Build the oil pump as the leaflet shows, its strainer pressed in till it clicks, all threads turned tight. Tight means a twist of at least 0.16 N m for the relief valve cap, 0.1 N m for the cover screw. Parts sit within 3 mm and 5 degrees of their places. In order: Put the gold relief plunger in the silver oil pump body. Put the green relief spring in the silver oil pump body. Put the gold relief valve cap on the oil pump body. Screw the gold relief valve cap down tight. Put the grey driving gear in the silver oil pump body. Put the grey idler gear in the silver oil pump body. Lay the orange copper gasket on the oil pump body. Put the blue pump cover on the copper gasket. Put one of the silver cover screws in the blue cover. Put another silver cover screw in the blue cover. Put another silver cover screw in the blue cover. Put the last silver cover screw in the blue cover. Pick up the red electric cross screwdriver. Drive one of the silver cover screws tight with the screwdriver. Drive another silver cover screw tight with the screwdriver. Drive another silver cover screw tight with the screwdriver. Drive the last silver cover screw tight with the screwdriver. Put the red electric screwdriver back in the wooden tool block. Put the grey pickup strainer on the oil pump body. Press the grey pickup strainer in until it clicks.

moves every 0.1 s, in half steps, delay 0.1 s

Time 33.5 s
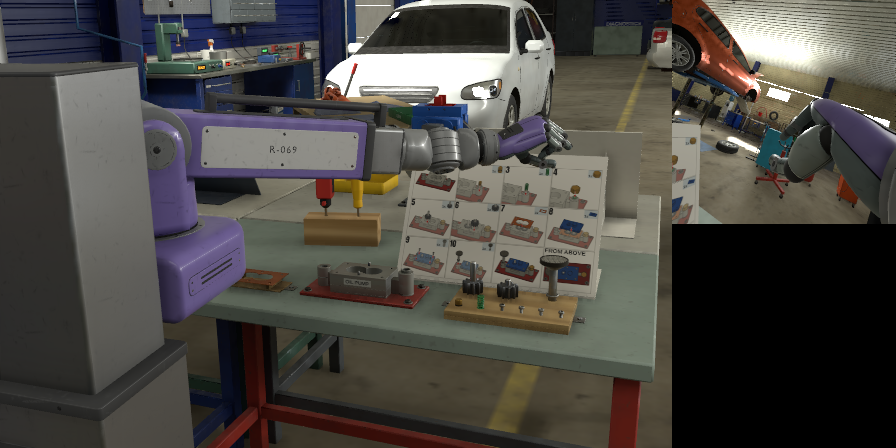C515 R600559592578557527561422489011t515527622i515569623m506537587r492531578l482532570e523550567

R477530523467472506500
R477532520467474506500
R474532521467474506500
R473534518466472504500
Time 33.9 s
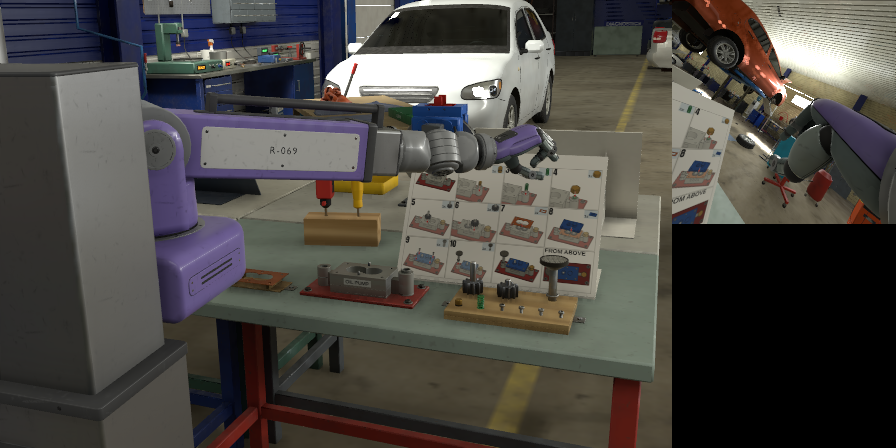C515 R596565596571566526563425518011t515527622i515569623m506537587r492531578l482532570e522550565

R470534516466472504500
R469536513466472504500
R466538511468470505500
R466538508468470505500
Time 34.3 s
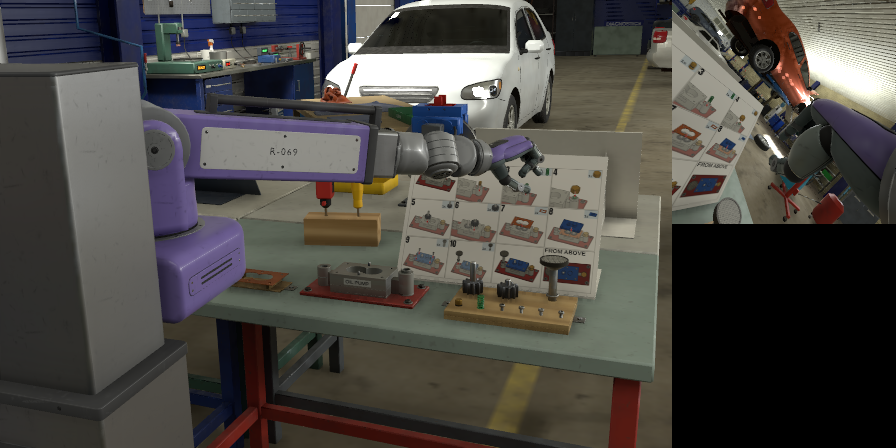C515 R590572599565573523559433545011t515527622i515569623m506537587r492531578l482532570e520550562

R463538504468470505500
R463538501468472505500
R461538500468470505500
R458540498468470505500
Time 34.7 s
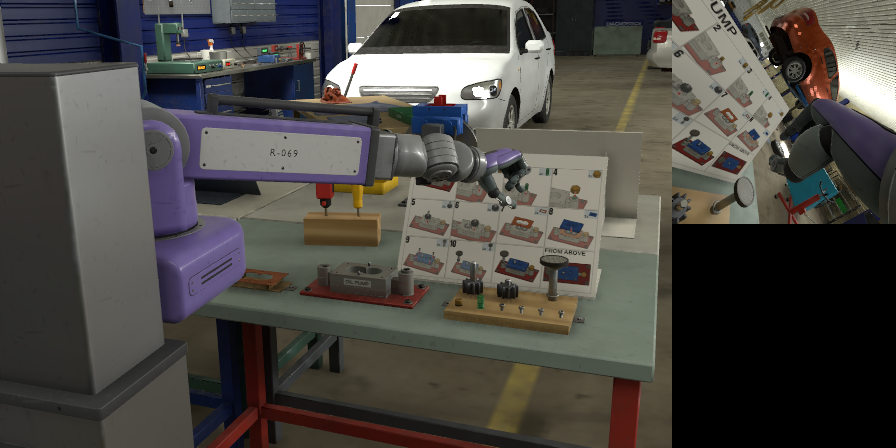C515 R583580600559579518550447568011t515527622i515569623m506537587r492531578l482532570e519551560

R457538495468468505500
R457538492471470504500
R456538490471468504500
R454538486471468504500
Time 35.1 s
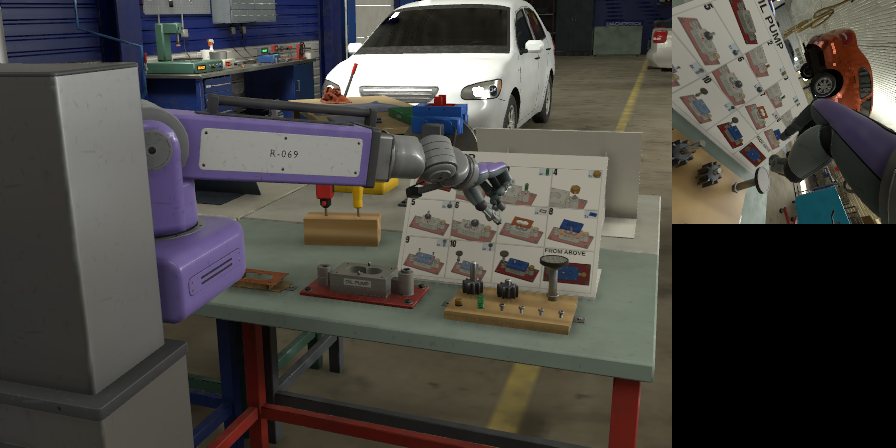C515 R575588599554583513535463586011t515527622i515569623m506537587r492531578l482532570e518551558

R454538483471468507500
R455536484473468508500
R469526489479476505500
R485512494
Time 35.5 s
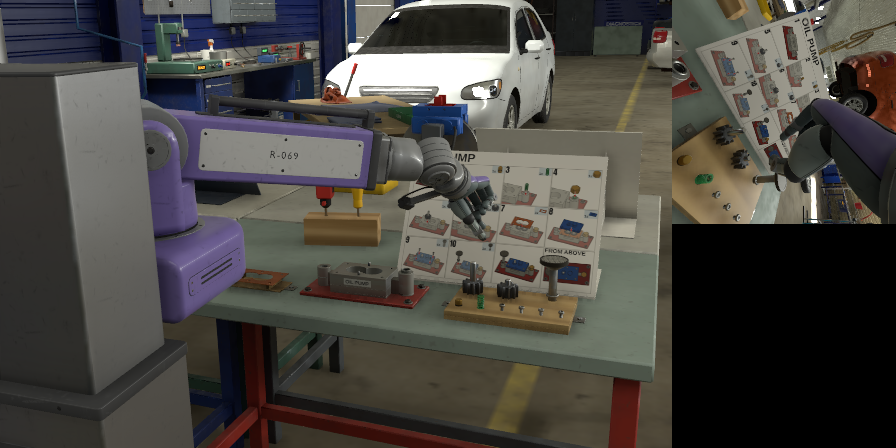C515 R566595596549587508517481597011t515527622i515569623m506537587r492531578l482532570e517551555

hold
hold
hold
R493524493492492504500
R486548485486484507500
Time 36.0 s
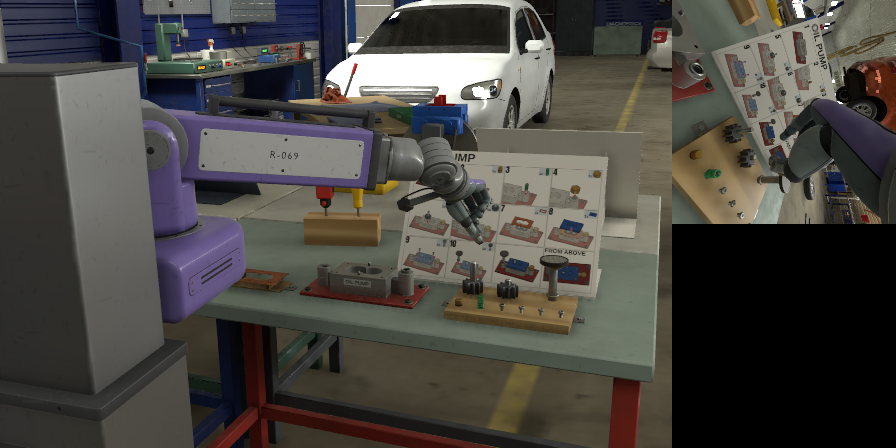C515 R565596595548587507514484598011t515527622i515569623m506537587r492531578l482532570e517551555

R470562480481476506500
R459558479482474505500
R455554481483478503500
R466550486489484502500
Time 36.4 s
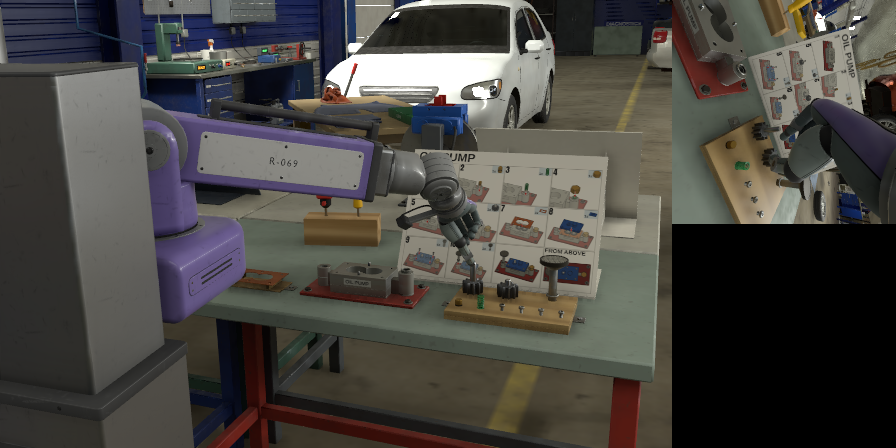C515 R559608592544590504499496600011t515527622i515569623m506537587r492531578l482532570e518556554

R480536494493490503500
R492520497
hold
hold
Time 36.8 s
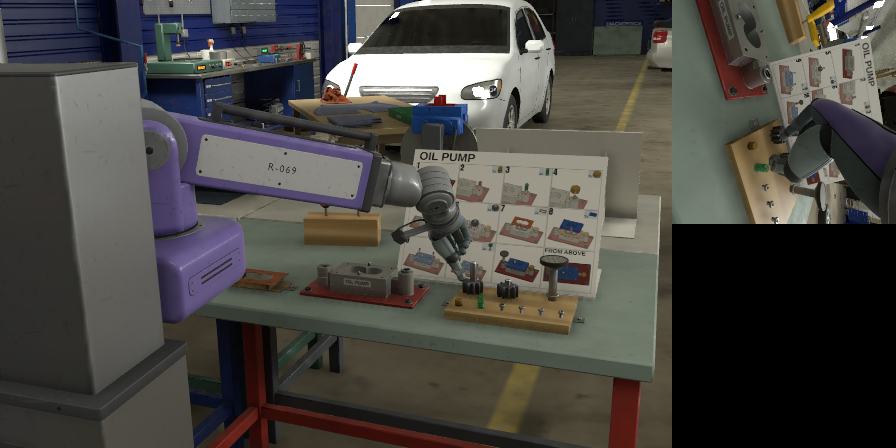C515 R555614590543590503493500600011t515527622i515569623m506537587r492531578l482532570e516560553

hold
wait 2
R500522500t499504500i500495500
R500542500t500506500i501494499
R501558503i501494499
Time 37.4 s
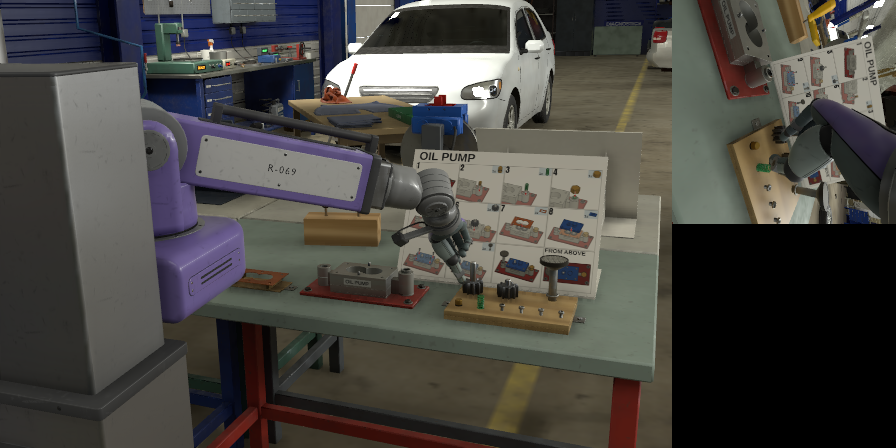C515 R555616590543590503493500600008t515528622i515566623m506537587r492531578l482532570e517561553

R501556503499502497500t500505500
R500548500t500505500i500501501
R500538500i499503501
R500522500t500505500i500502501
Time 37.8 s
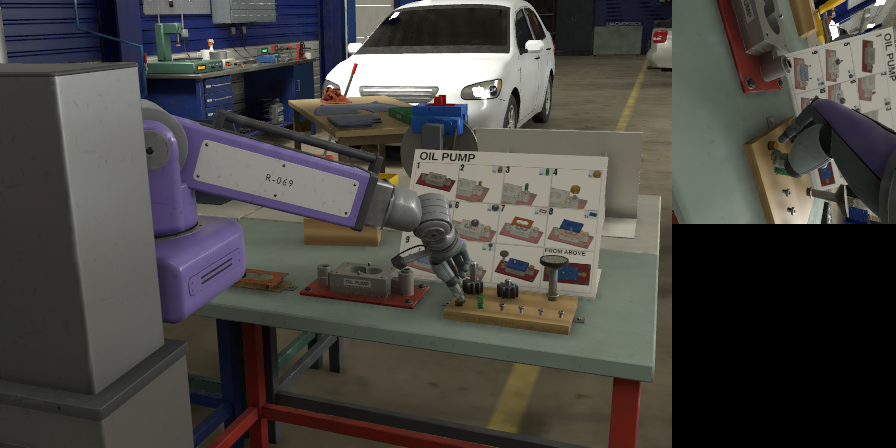C515 R556626591544590503494500600000t515535622i516563622m506537587r492531578l482532570e517570554

Rt500505500i500498500
Rt501505500i500495499
Rt502503500i500499500
Rt502506497i500496499m500499499
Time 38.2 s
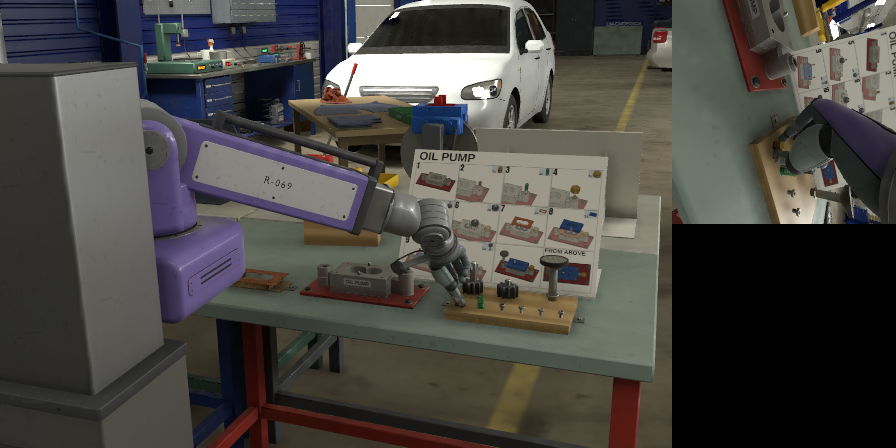C515 R556628590544590502494500600000t513537623i516563622m506537587r492531578l482532570e517572554

Rt503510495i501491498m500498496r500499497l501500497
Rt503514494i502487497r500499496l502499496
Rm500498496r500499496
Rm501498496r500499496l502499496
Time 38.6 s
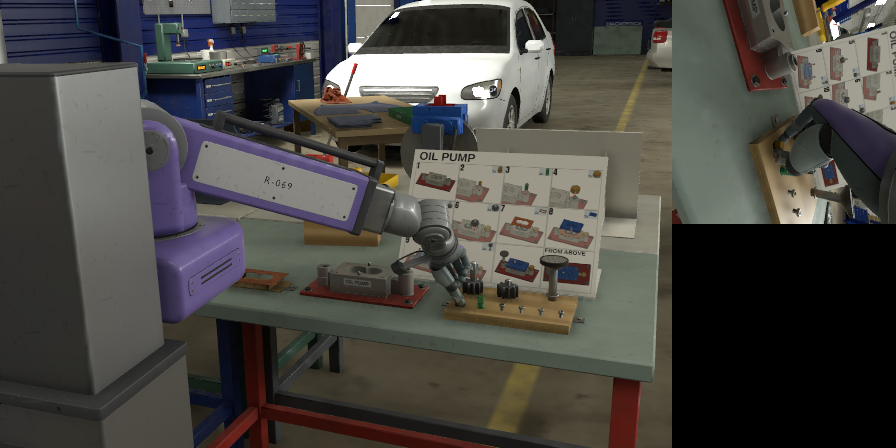C515 R556628591544590502494500600000t513538621i516562622m506535584r492530575l483531567e517572554

Rm501498496r500499496l501499496
Rm500498496r500499496
Rm500499496r500499496l501499496
Rm500499496r500499496
Rt504513495m500499496r500499496l501500497
R500498500m500499496r500499496
R500484500m500499496r500500496l500501499
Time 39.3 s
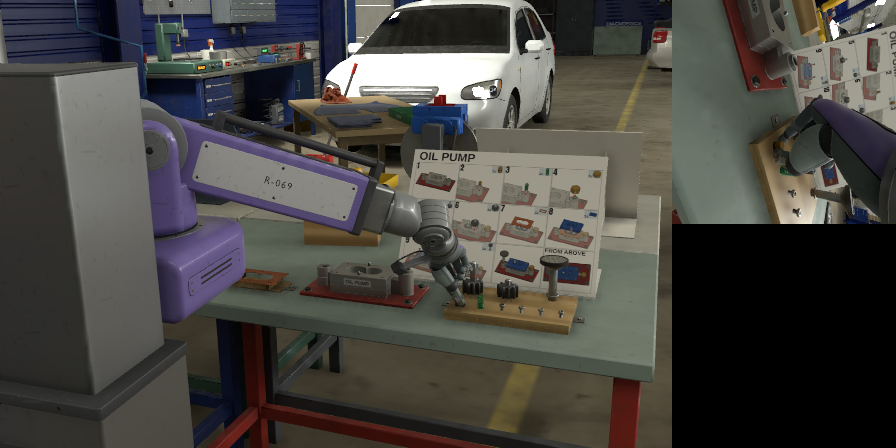C515 R556628591544590502494500600000t513538621i516562622m506533577r492528568l484530559e517572554

R498466503500498500500m500499496l500501499
R484452516500488500500t502509497i501493498m500499496r500500497l500501499
R469450532500476500500t501505498i500496499m500500497r500501498l500501500
R454454546499466502500m500501500l500500502
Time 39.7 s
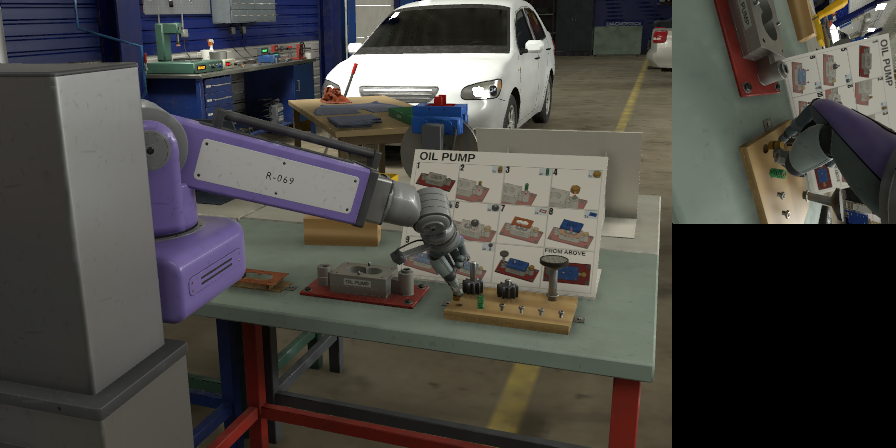C515 R554622592544590504490500599000t514538622i516563622m507532573r492528566l483531557e516568554

R447462553499462502500t501507498i501494499
R447466553499460502500t501508498i501492499m500500501
R446470555500458500500t501509497i501490498m500500499r499501498l501500500
R448472554500460500500t502510496i502489497m500499498
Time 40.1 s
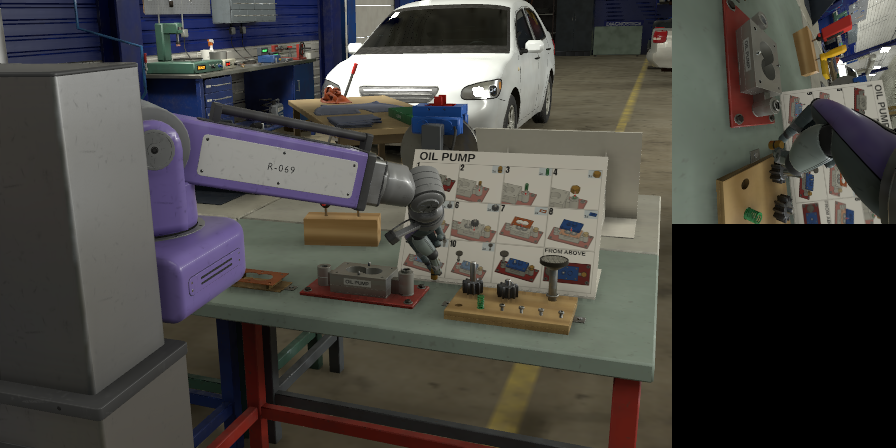C515 R544615602541590514466501594000t514539622i516563622m507533573r492529566l483531558e514562560

R450476553499462502500t502512495i502489497r499500497l501500499
R456488547499466502500i502488497m500500498
R465502537499472502500
R478510521502482501500
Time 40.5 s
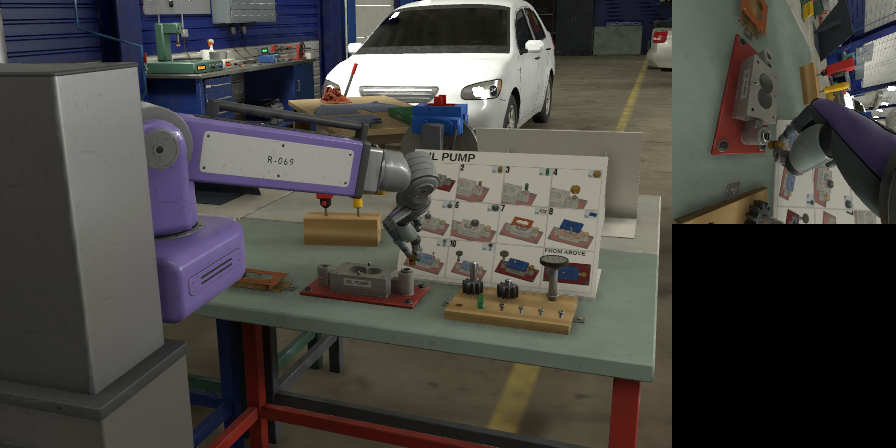C515 R535611612537590522445502583000t514539622i516563622m507533571r492529564l483531557e513558567

R492508509t501508497i501492498
Rt500504499i500495499m500500501r500500499l501500501
Rm500500503r500501501l501500503
Rm500500504r500501502l501500504
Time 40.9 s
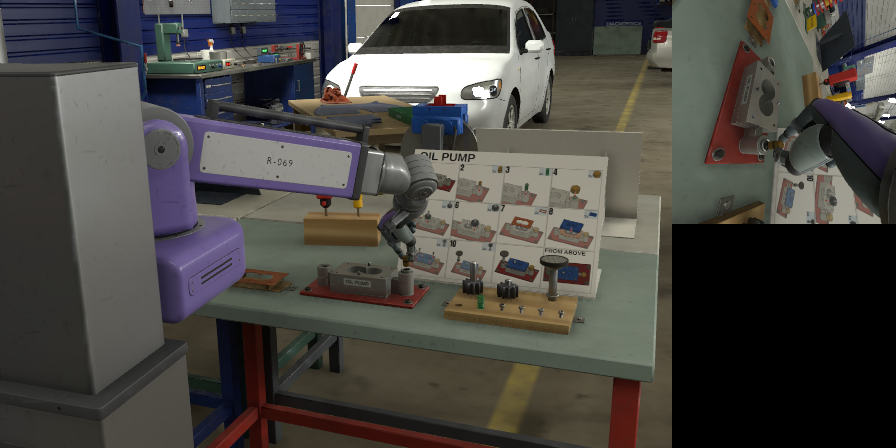C515 R533613614535590525440502580000t514538622i516563622m507533571r492529564l483530557e514559570

Rt501505498
hold
hold
R498504496506500499500
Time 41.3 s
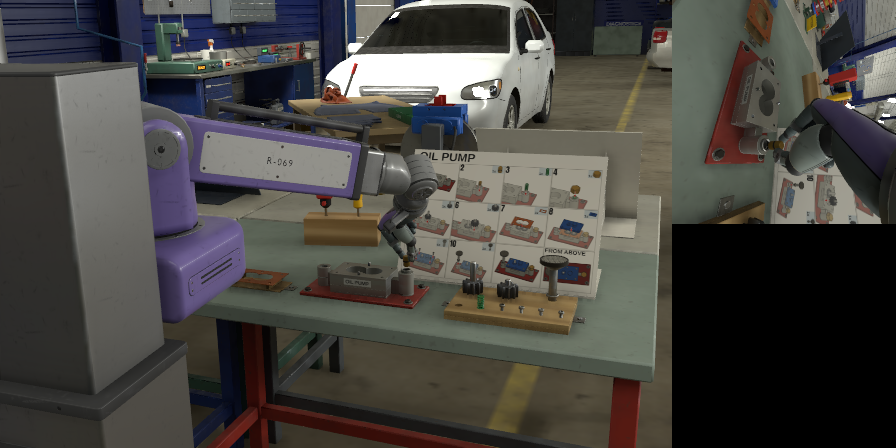C515 R533613614535590525440501580000t514538622i516563622m507533574r492530567l483530560e514559570

R496510495510500500500m500500502r499500500l501501502
R496516495
R499520497
R501514498501500498500
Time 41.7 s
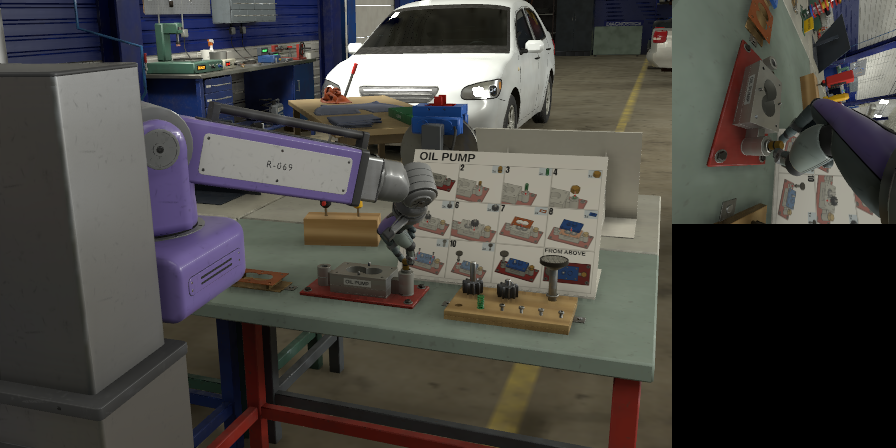C515 R533615614535589529440498580000t514538622i516563622m507533576r492530568l483531561e513562568

hold
hold
hold
R500500500t500503499i500497499r500500499l500500501
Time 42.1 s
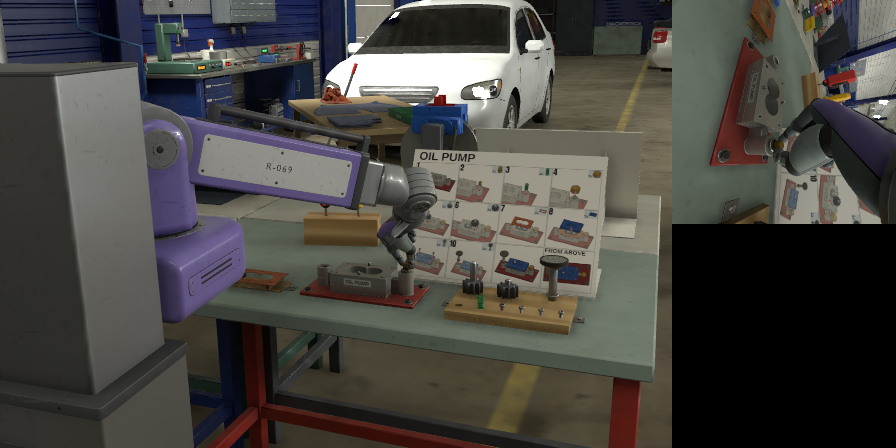C515 R533616614536589529440498580000t514538622i516563622m507533576r492530568l483531561e513564567

R500502500t499500500i500501500r501500500l501500500
Rt500499500r499500500l501500500
Rr499500500l501500500
Rt501499500i500501500
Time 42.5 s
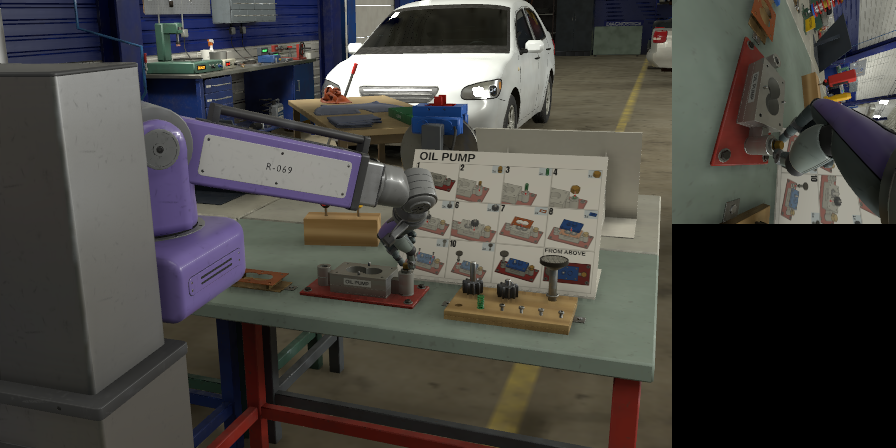C515 R533617614536589529440498580000t514537622i516564622m507533576r492530569l483531561e513564568

Rt500499500
Rt500493500i499505501m500501503r500500502l500500502
Rt500491500i499506501r500500505l500501506
Rt501492500m500501503r500501507l500501505
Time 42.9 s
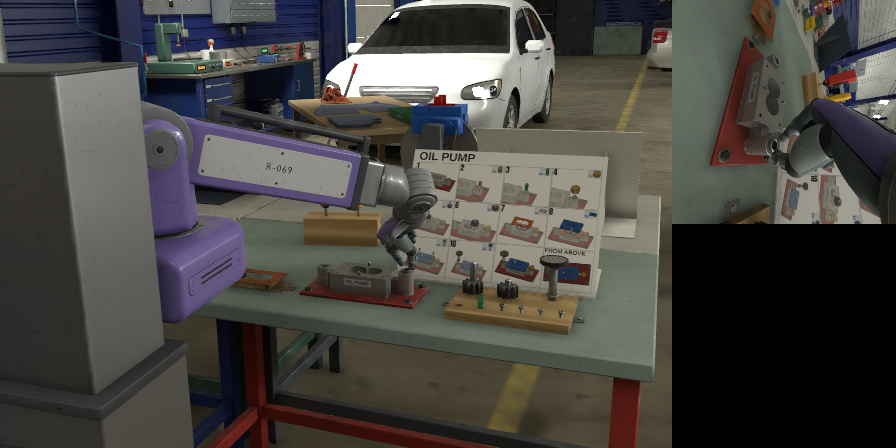C515 R533617614536589529440498580002t514533622i515567623m507533578r491530570l482531562e513564567

Ri500501500m500501503r500500505l500501505
Rt501498500i500499500m500501503r500501503
R506494495500506500500m500501503r500501502l500501505
R518486484500516500500m500501503
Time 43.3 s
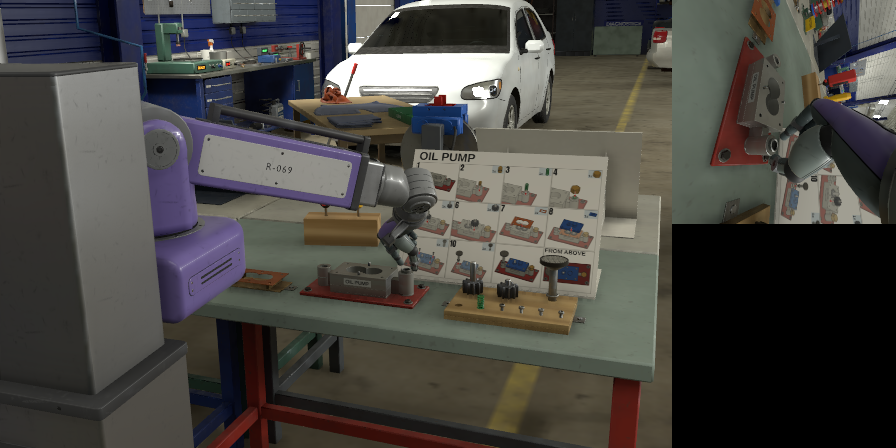C515 R533617614536589529440498580010t515527622i515569623m507535581r491530576l482532567e513564567

R532488471499528502500m499502505l500501502
R542500463499536502500l500500501
R547512459499540502500l500500501
R547518459500542500500m500500501
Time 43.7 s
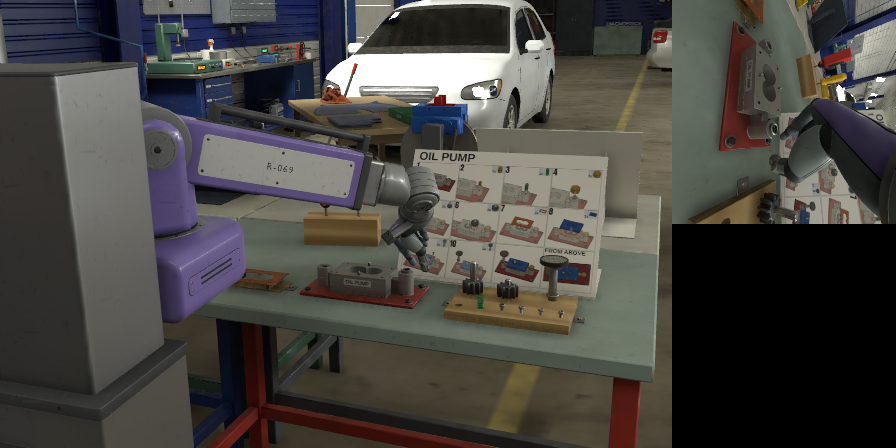C515 R539616608540589522456498590010t515527622i515569623m506536586r491531578l482532570e513563564

R546516461500542500500
R546514461498540499500
R546508461498540499500
R546504464498540499500
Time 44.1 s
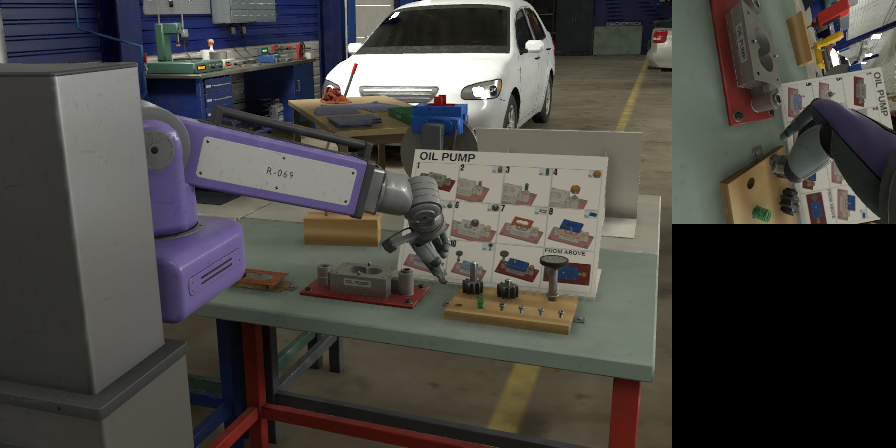C515 R549619600544589510481498598010t515527622i515569623m506536587r491531578l482532570e513565559

R546498464499542502500
R545492465499542502500
R544490467498542499500
R543490469498540499500
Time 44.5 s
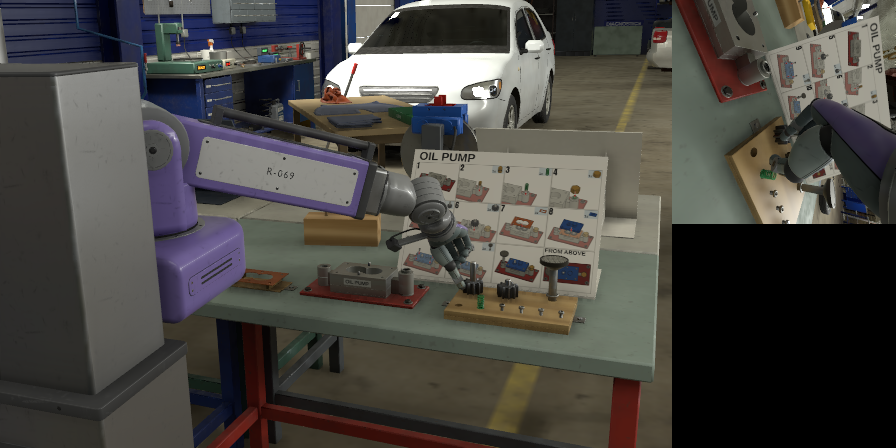C515 R557619593543590498508499600010t515527622i515569623m506536587r491531578l482532570e515565557

R539496471498536499500
R534508475497532501500
R524514482497522501500
R513514492498512499500
